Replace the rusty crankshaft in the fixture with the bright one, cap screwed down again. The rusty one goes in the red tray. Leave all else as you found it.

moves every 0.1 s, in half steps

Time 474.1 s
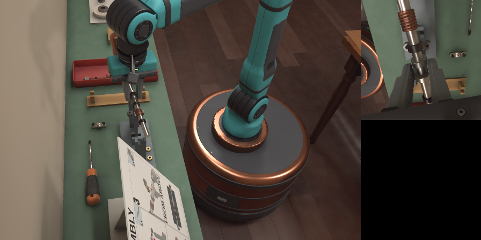C549 R482666408499600500405499470020

R511534481498522504500
R504528496
hold
hold
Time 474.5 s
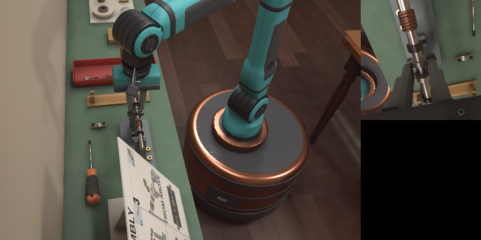C549 R484672405497600500402497480020

hold
hold
hold
R500494504
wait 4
R500498502
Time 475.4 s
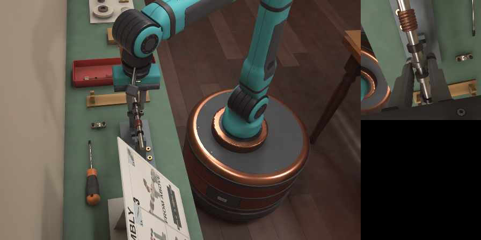C549 R484672405497600500402497480020

R500500502
R500502502
R502502502
hold
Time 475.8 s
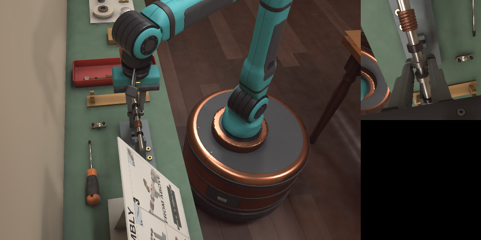C549 R483673405497600500402497480020

R502500502
hold
hold
R502498500
hold
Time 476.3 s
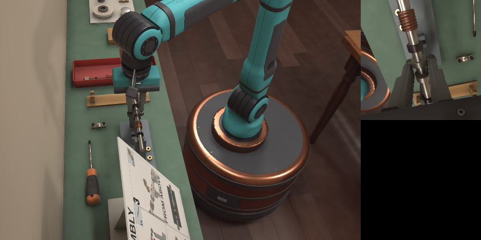C549 R484673405497600500402497480020

R502500502
R500502504
R500504504
R500506504
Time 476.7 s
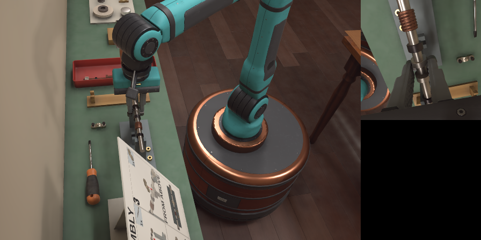C549 R483674405497600500402497480020

R502504502
R502502502
R502500502
hold
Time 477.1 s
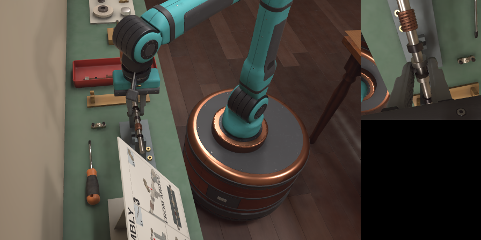C549 R484675405497600499402497480020

hold
hold
R502500502500500500518
hold
hold
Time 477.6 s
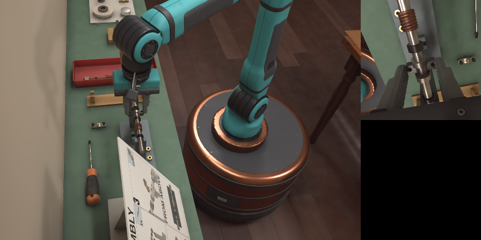C549 R484676405497600499402497480037

R500498502
R500494502
R500476502
R502456502500500498500
R504438502500500496500
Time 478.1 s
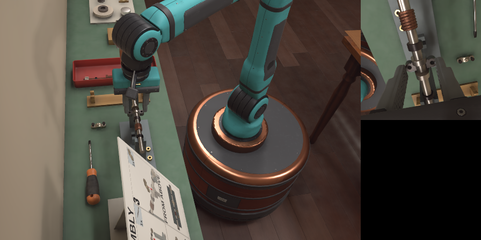C549 R483674405497600499402497480038

R504436502
R502452502502500496500
hold
hold
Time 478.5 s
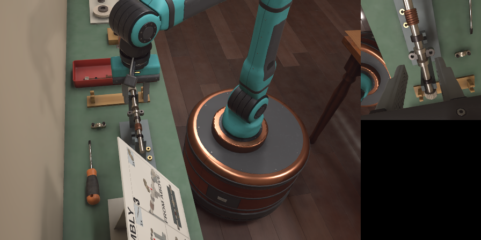C549 R484665405499600500402500480038

hold
R502496504
hold
hold
R500478502
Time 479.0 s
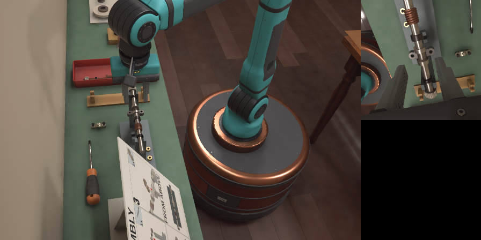C549 R484664405500600500402500480038

R496462504498500500524
R473464515
R443488529
R416528542
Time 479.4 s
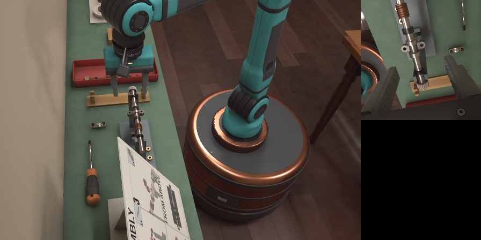C549 R478660408500600499402500480062

R400558549500502500500
R398580551
R402588549
R416602542
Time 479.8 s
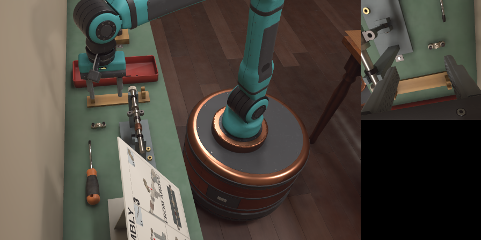C549 R463671415500600499402500480062

R432614535
R455616524
R477610515
R492586506
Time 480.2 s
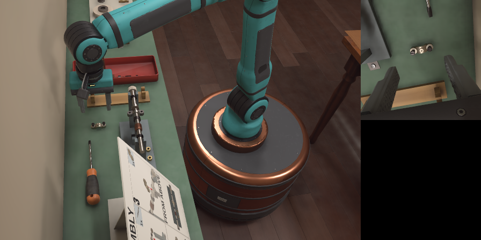C549 R453693419500600499402500480062

R500562502
R500532500
R502514502
hold
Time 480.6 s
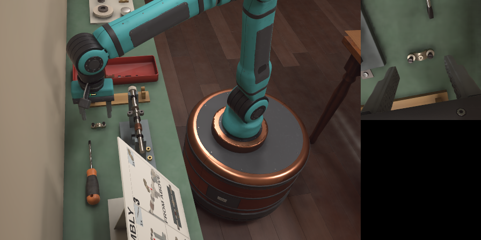C549 R453700419500600500402500480062

R502498502
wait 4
R500496500
hold
hold
R502498500
hold
hold
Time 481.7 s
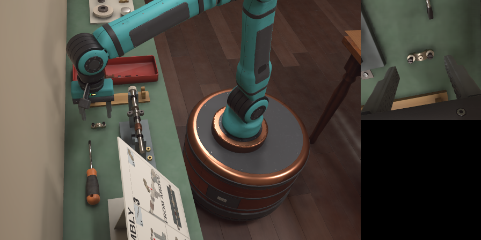C549 R453699419500600500402500480062

R502516502
R502534502
R502550504
R502552502
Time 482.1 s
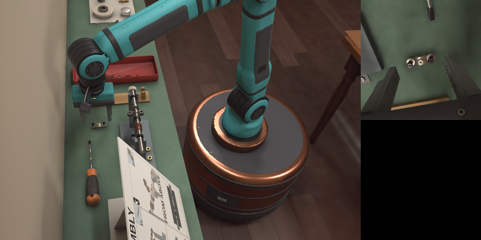C549 R453704419500600500402500480062

R502544502
R502534502
R502520502
hold
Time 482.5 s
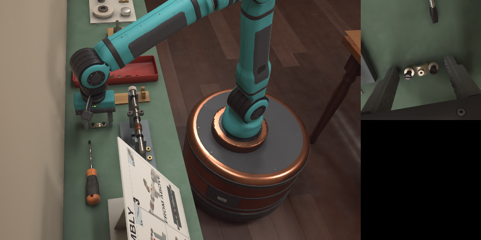C549 R453711419500600500402500480062

hold
R502498502500500500460
R502498502500500500460
R502498502500500500460
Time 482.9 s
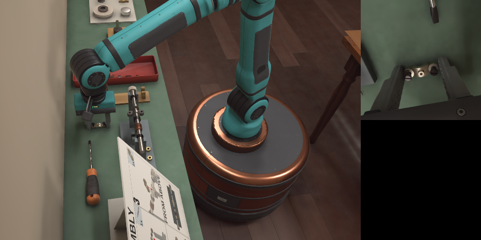C549 R453711419500600500402500480045

R500498502500500500490
R500496502500500500490
R500486502500500500490
R502474500
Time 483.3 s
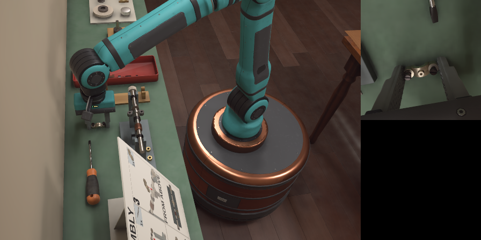C549 R453711419500600500402500480045

R502460500
R502454500
R502462502
R502478502
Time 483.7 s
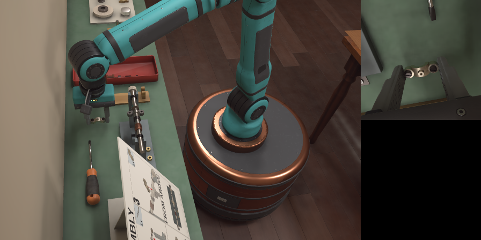C549 R453704419500600500402500480045

hold
hold
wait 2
R500478502
R500456502
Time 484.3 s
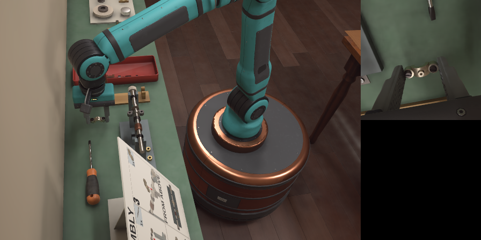C549 R453704419500600500402500480045

R502420502
R506398500
R516376495
R527370489
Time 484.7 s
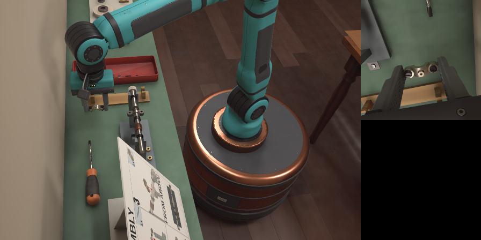C549 R454688419500600500402500481045

R553378475
R578396464
R604426451
R617452446500502498500
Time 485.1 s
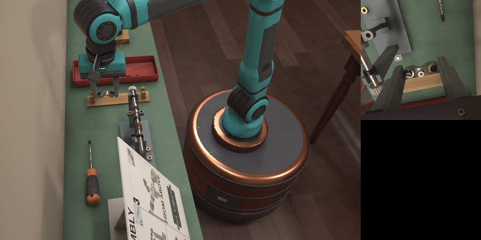C549 R462672415499600500402499481045

R613476446
R600494455
R567514469
R537528484
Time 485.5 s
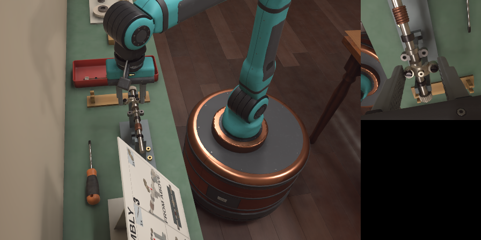C549 R482668405500600500402500481045

R512526495
hold
hold
hold
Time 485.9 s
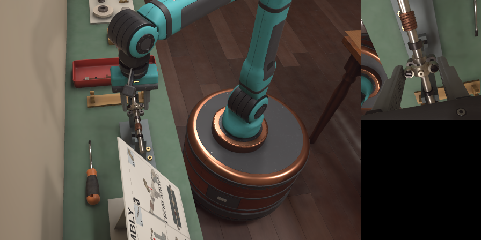C549 R484672405500600500402500481045

hold
R500500504
hold
R500502504
R502502502500500502500
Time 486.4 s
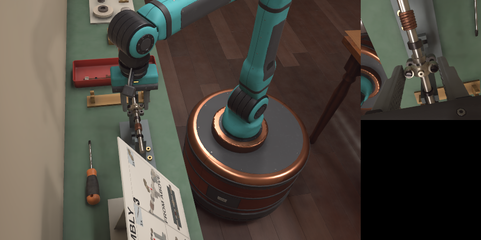C549 R483672405500600500402500481045

hold
R502500502
hold
R500500502
hold
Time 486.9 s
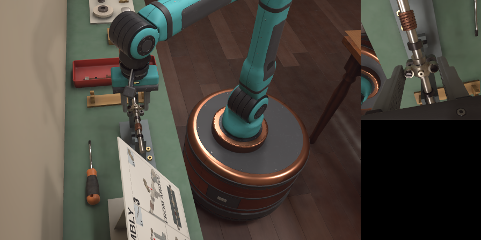C549 R483673405500600500402500481045

R502502502
hold
hold
R502500502
R500502502
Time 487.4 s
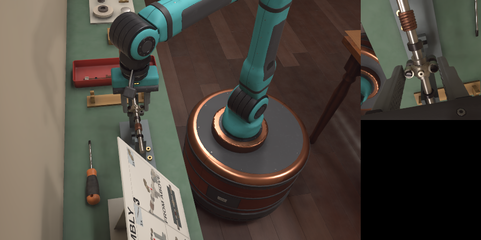C549 R484673405500600500402500481045

R500504502
R500504502
R502504502
R502504502
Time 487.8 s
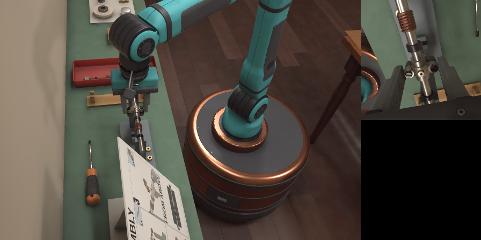C549 R483674405500600500402500481045

R502504502
R502504502
R502502502
R502502502
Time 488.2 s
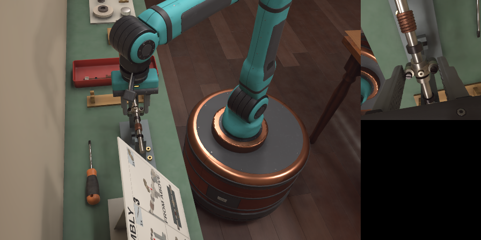C549 R484675405500600500402500481045

hold
hold
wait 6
R500498502500500500517
hold
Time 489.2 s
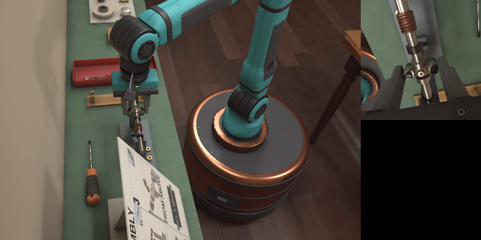C549 R484676405500600500402500481045

hold
hold
R502492502
R502476502
R502458502
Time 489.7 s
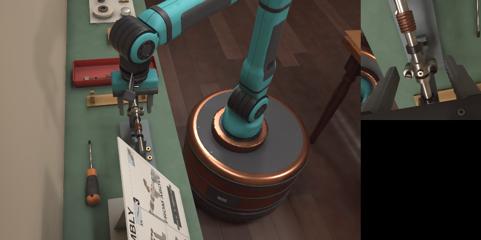C549 R483675405500600500402500481062

R502444504
R502444504
R502458502
hold
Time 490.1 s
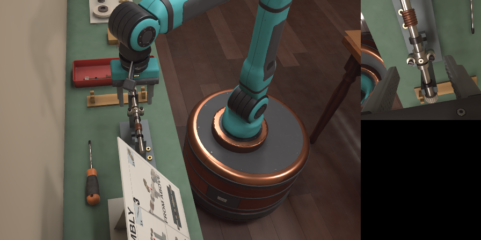C549 R484666405499600500402500481062

hold
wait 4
R500498504
hold
hold
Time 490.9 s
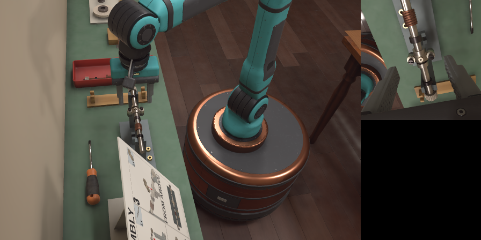C549 R483666405500600500402500481062

hold
R502494502498500500500
R502476500490500499500
R500460492482500497486
R484460469474498495500
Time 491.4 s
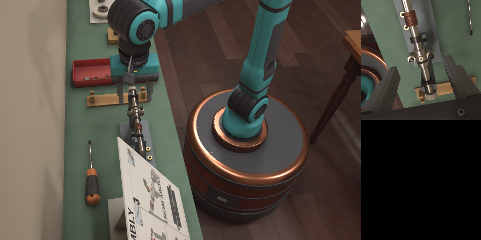C549 R484663405500600496402500481050

R467480442472496493500
R448518416480496495500
R439552405488496497500
R435574399496496500500
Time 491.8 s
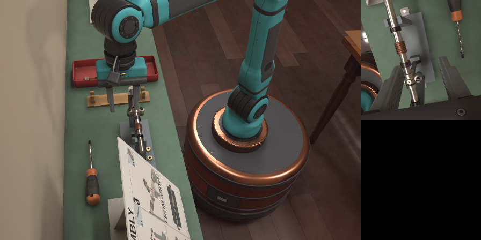C549 R476664393504599484402500479048

R435582399498496500500
R435580399500496502500
R435582403498496500500
R444582413496496500500
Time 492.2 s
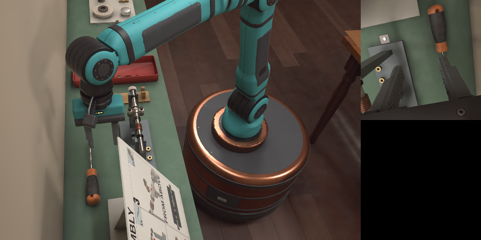C549 R465678375504599484403500477048

R454582430492498498500
R474570457488498499500
R489554481488500499500
R500530496490500499500
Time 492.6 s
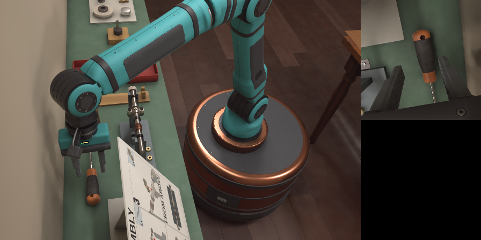C549 R459690365506598480403501475048

R502512502
hold
hold
hold
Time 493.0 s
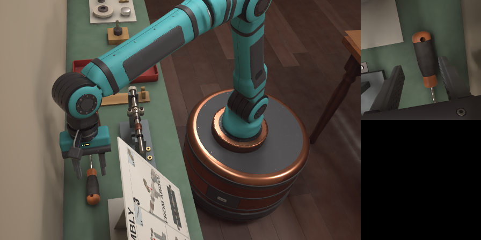C549 R459693365506597476403500476048

R500512498
R498530494500502502500
R497554488
R497566484500504500500
